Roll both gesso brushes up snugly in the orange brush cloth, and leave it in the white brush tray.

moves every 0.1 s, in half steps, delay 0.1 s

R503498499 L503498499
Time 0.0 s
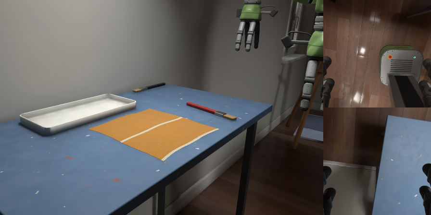C518 R583525521500600500452500412126t518426647i518574647m482574647r482426647e654478493 L590543404500600500548500588126t518574647i518426647m482426647r482574647e661504384

B502502500
B505506500
B511512500
L497502498 B517518500
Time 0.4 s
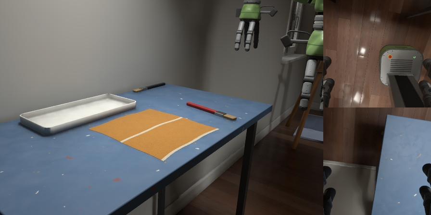C518 R583525520500600500452500412126t518426647i518574647m482574647r482426647e652478492 L590543403500600500548500588126t518574647i518426647m482426647r482574647e660504384

B523524500
B528530501
B532535501
B536540501
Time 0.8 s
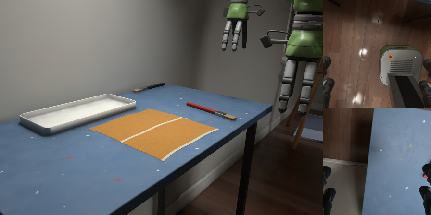C518 R567525515500600500452500412126t518426647i518574647m482574647r482426647e640478488 L574543398500600500548500588126t518574647i518426647m482426647r482574647e647504380

B540543500
B543546500
B545549501
B547552501
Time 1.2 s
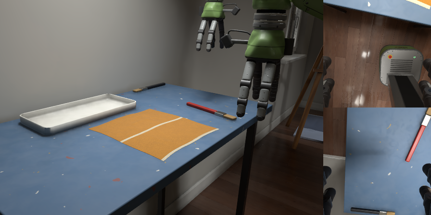C518 R543525507500600500452500412126t518426647i518574647m482574647r482426647e617478480 L550543390500600500548500588126t518574647i518426647m482426647r482574647e624504372

B549553501
B550553500
B549553501
B548552501
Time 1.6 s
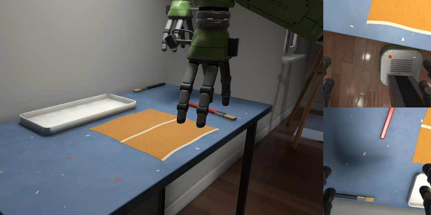C518 R517525498500600500452500412126t518426647i518574647m482574647r482426647e588478470 L524543381500600500547500588126t518574647i518426647m482426647r482574647e596504362

B547551501
B545548500
B542545500
B538542500
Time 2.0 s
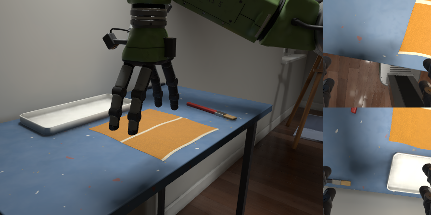C518 R486525487500600500453500412126t518426647i518574647m482574647r482426647e560478461 L493543370500600500547500588126t518574647i518426647m482426647r482574647e568504352

B535538501
B531533501
B526527501
B520522500
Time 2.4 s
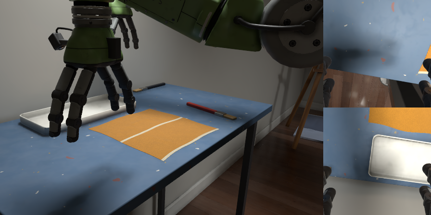C518 R467525480500600500453500412126t518426647i518574647m482574647r482426647e539478453 L475544363500600500547500588126t518574647i518426647m482426647r482574647e547504345

B515516500
B509511500
hold
hold
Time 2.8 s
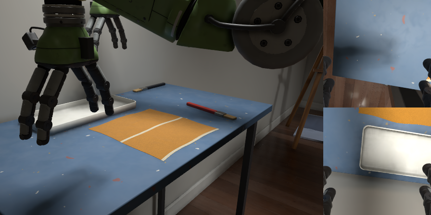C518 R458525477500600500453500412126t518426647i518574647m482574647r482426647e529478450 L465544360500600500547500588126t518574647i518426647m482426647r482574647e538504341

hold
hold
hold
hold
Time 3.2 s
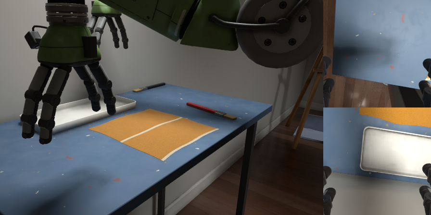C518 R459525477500600500453500412126t518426647i518574647m482574647r482426647e529478450 L467543360500600500547500588126t518574647i518426647m482426647r482574647e537504341

hold
hold
hold
hold
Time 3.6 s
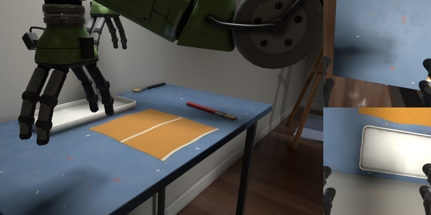C518 R458525477500600500453500412126t518426647i518574647m482574647r482426647e529478450 L466543360500600500547500588126t518574647i518426647m482426647r482574647e537504341

hold
hold
Re495508502
Re497500501
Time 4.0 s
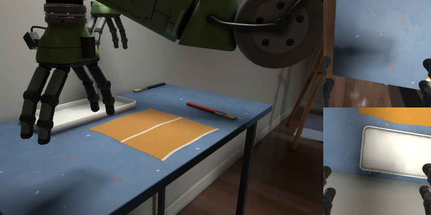C518 R458525477500600500453500412126t518426647i518574647m482574647r482426647e529478450 L466543360500600500547500588126t518574647i518426647m482426647r482574647e537504341

hold
hold
hold
hold
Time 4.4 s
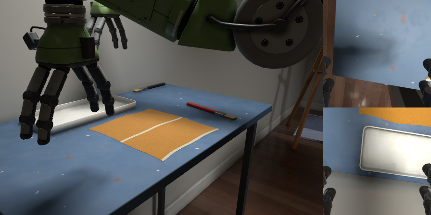C518 R458525477500600500453500412126t518426647i518574647m482574647r482426647e529478450 L466543360500600500547500588126t518574647i518426647m482426647r482574647e537504341

hold
hold
Re496510503 Le497498501
hold
R513502498t500505500i500495500m500495500r500505500 L497498501500496500500t500494500i500506500m500506500r500494500
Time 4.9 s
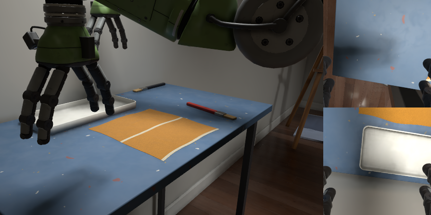C518 R458525477500600500453500412126t518426647i518574647m482574647r482426647e529479450 L466543360500600500547500588126t518574647i518426647m482426647r482574647e537504341

R529508498500504500500t500511500i500489500m500489500r500511500e518526496 L486498504500488500500t500489500i500511500m500511500r500489500e492498502
R550520496500506500500t500512500i500489500m500489500r500511500 L472500509500480500500t500488500i500512500m500512500r500488500
R568528497500508500500t500510499i500489499m500489499r500511499 L457500515500470500500t500490500i500511500m500511500r500489500e454492513
R581532495500510500500t500507500i500489500m500489500r500511500 L453502522500464500500t500493500i500511500m500511500r500489500e451492514
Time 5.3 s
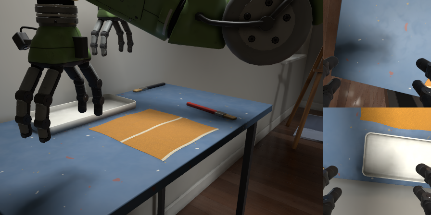C518 R465528476500600500450500413109t518437647i518563647m482563647r482437647e533484449 L461544362501600500537500593109t518563647i518437647m482437647r482563647e534503342

R588536495500510500500t500505500i500489500m500489500r500511500 L460508530501462503500t500495500i500511500m500511500r500489500e457496515
R591538494498510499500t500505500i500488500m500488500r500512500 L472512533501462503500t500495500i500511500m500511500r500489500
R591536494499512497500t500506500i500489500m500489500r500511500 L487510527501462503500t500494500i500511500m500511500r500489500
R591536494499512497500t500507500i500489500m500489500r500511500 L495512529500462500500t500493500i500511500m500511500r500489500
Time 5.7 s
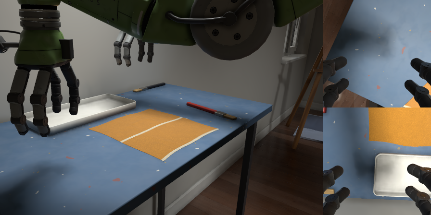C518 R483535475499600500444499417089t518445647i518550647m482550647r482450647e549493445 L453546368501600500510500599089t518555647i518450647m482450647r482550647e525502345

R591538494501510498500t500508500i500488500m500488500r500512500 L496516535500462500500t500492500i500511500m500511500r500489500
R590538496501510498500t500509500i500488500m500488500r500512500 L496518539502462501500t500491500i500512500m500512500r500488500
R590538496499512497500t500509500i500488500m500488500r500512500 L495518541501462503500t500491500i500512500m500512500r500488500
R591538494498512499500t500509500i500488500m500488500r500512500 L495520541499462502500t500491500i500512500m500512500r500488500
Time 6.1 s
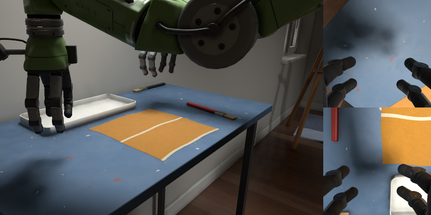C518 R500542474499600501438500421069t518453647i518538647m482538647r482462647e565501439 L452549374501600500486500599069t518547647i518461647m482461647r482539647e522505347

R591538494498510499500t500510500i500495500m500495500r500505500 L495520541500462500500t500491500i500512500m500512500r500488500
R591538494501510498500t500512500i500494500m500494500r500506500 L497520542502462501500t500488500i500513500m500513500r500487500
R589538493501512498500t500512500 L497518542502460501500t500488500i500506500m500506500r500494500
R501498498500500500500t500502500i500494499m500494499r500506499 L501498498500500500500t500487500i500506500m500506500r500494500
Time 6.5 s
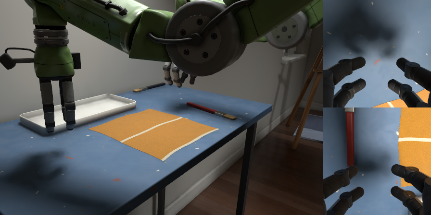C518 R521551473499600500431500427045t518467647i518528647m482528647r482472647e581506431 L451554384500600500455500589040t518533647i518477647m482477647r482523647e519509351

Rt500507498i500486496m500486496r500514496 Lt500488500
R474486501t500513496i500479493m500479493r500521493 Lt500497499i500508498m500508498r500492498
Rt500515496i500480493m500480493r500520493 Lt500498499i500507498m500507498r500493498
Rt500512497i500488496m500488496r500512496 Lt500499499
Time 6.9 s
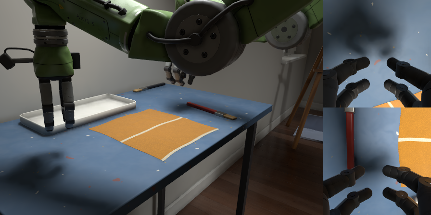C518 R518550473500600500432500426017t518479644i518512642m482512642r482488642e581506431 L451553383500600500459501591023t518522647i518483646m482483646r482517646e518509351

Rt500495503i500514505m500514505r500486505 Lt500497499i500503499m500503499r500497499
Rt500490504i500520507m500519506r500481506 Lt500494498i500507497m500507497r500493497
Lt500498501i500495502m500495502r500505502
Lt500500501
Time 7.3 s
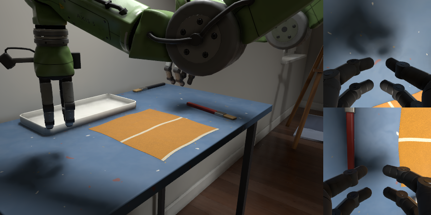C518 R519550473499600500432500426021t518479646i518516645m482516645r482484645e581506431 L451553383500600500459500591016t518519645i518488645m482488645r482512645e519509351

Ri500504500 Lt500501502
R504502500
R513508501500502500500 L503500499i500499500m500499500r500501500
R524516502e511520492 Le500498500
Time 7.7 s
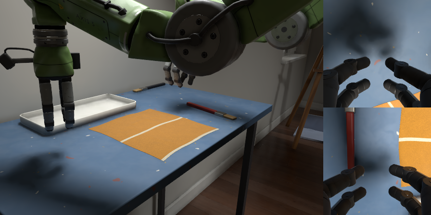C518 R519550473499600500432500426035t518475647i518525646m482525646r482475646e581506431 L451553383500600500459501591021t518519647i518482647m482482647r482518647e518509351

R535522504500504500500
R543526506500506500500
R549528502501506498500
R554528498501506498500
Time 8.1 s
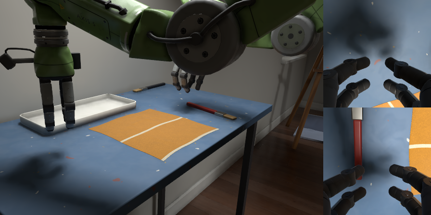C518 R526555474499600500430499429035t518475647i518526646m482525646r482475646e585510428 L451553383500600500459500591021t518519647i518482647m482482647r482518647e519508351

R558522496500506500500
R558518491500508500500
R553514488
R544508488501506498500
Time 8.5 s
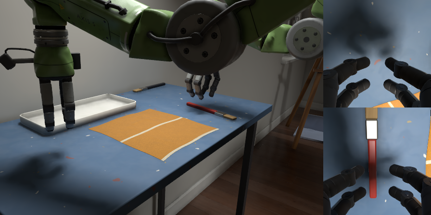C518 R538560473500600500426500432035t518475647i518526646m482525646r482475646e592511422 L451553383500600500459501591021t518519647i518482647m482482647r482518647e519508351

R501500498500500500500
hold
R503500499
hold
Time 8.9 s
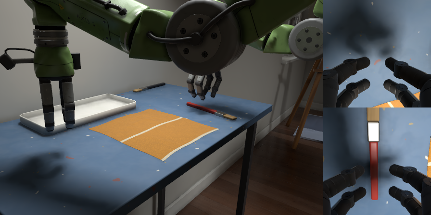C518 R538560473499600500426500432035t518475647i518526646m482525646r482475646e593512421 L451553383500600500459501591021t518519647i518482647m482482647r482518647e518508351

hold
hold
hold
hold
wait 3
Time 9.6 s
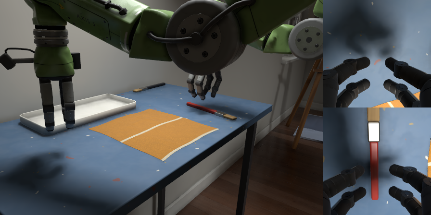C518 R538560473499600500426500432035t518475647i518526646m482525646r482475646e593511421 L451553383500600500459500591021t518519647i518482647m482482647r482518647e519508351

hold
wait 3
R494504515498502499500
R485512531499504497500
R484532528
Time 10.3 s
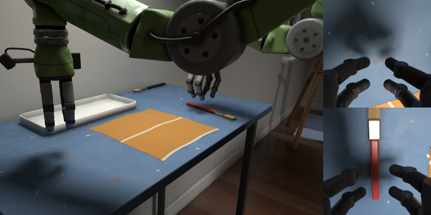C518 R537561475500600500426500433035t518475647i518526646m482525646r482475646e592512422 L451553383500600500459500591021t518519647i518482647m482482647r482518647e519508351

R492552514
R500550504
R503536499
R502518497
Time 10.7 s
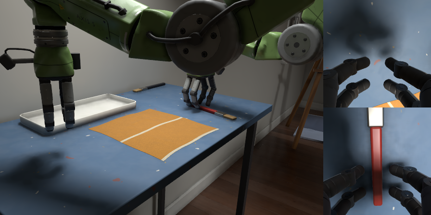C518 R535570478501600500425500434035t518475647i518526646m482525646r482475646e589515424 L451553383500600500459501591021t518519647i518482647m482482647r482518647e519508351

R502506497
hold
hold
Rt500506499i500496500m500496500r500505500
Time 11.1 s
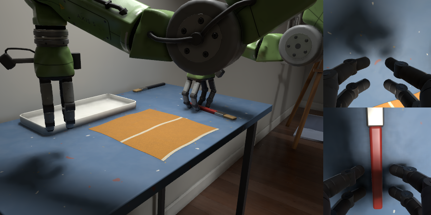C518 R535571478500600500425500434035t518474647i518525646m482525646r482475646e589515424 L451553383500600500459500591021t518519647i518482647m482482647r482518647e519508351

hold
Rt500505500
Rt500504500i500496500m500496500r500505500
Rt500504500i500496500m500496500r500505500
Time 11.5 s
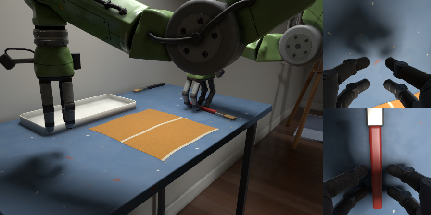C518 R535571478500600500425500434027t518480646i518522646m482522646r482477646e589515424 L451553383500600500459500591021t518519647i518482647m482482647r482518647e518508351

Rt500504500i500496500m500496500
Rt500504500i500496500m500496500r500505500
Rt500504500i500496500m500496500r500505500
Rt500504500i500496500m500496500
